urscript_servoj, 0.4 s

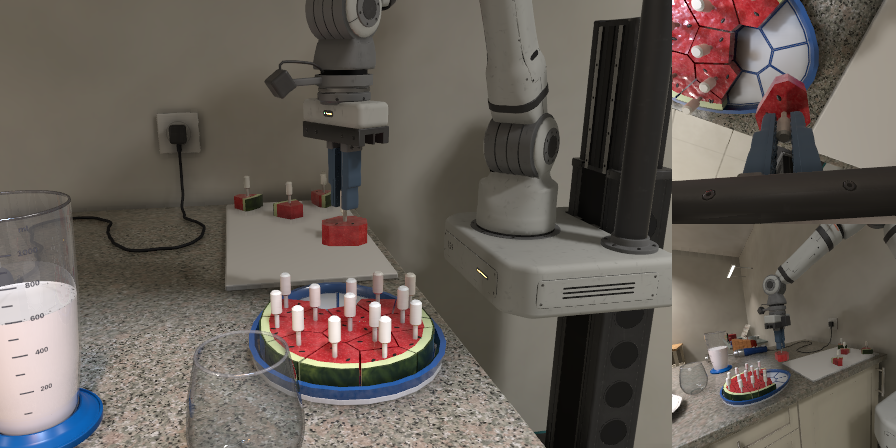R joints -38 18 103 0 59 10, 448 307 145, 0 0 -100, 47 -88 0, 11. Torso joints 466. Camera 581 1024 323, -16 -95 -28, -99 17 -1
servoj([-0.6688, 0.3076, 1.8019, -0.0017, 1.0309, 0.1795])
rq_move(230)
set_torso([0.466])

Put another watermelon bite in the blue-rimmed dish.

servoj([-0.7086, 0.4192, 1.6918, 0.0014, 1.0241, -0.0795])
rq_move(236)
